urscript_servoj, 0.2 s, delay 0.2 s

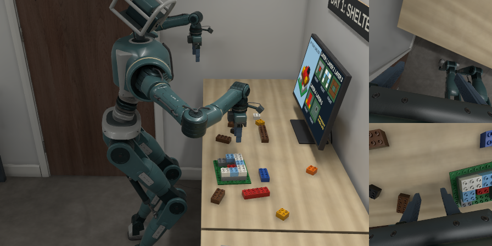R joints 66 65 -68 116 -100 94 54, 401 -293 82, 0 -1 -100, -10 -100 1, 44. L joints 100 89 -83 120 99 -104 33, 332 398 202, 1 0 -100, 0 -100 0, 110. Torso joints 351. Base. Camera 3 -1720 934, 11 87 -47, 99 -13 -1
servoj([1.1475, 1.1342, -1.1888, 2.0204, -1.7376, 1.6466, 0.9454]) # right
rq_move(154) # right
servoj([1.7432, 1.5478, -1.4499, 2.1015, 1.7198, -1.8170, 0.5718]) # left
rq_move(0) # left
set_torso([0.351])
set_base([0.000, 0.000, 0.0000])

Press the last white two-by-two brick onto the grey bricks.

servoj([1.1999, 0.8153, -1.2176, 1.8372, -1.7981, 1.7117, 1.0834]) # right
servoj([1.7427, 1.5482, -1.4504, 2.1009, 1.7198, -1.8158, 0.5706]) # left
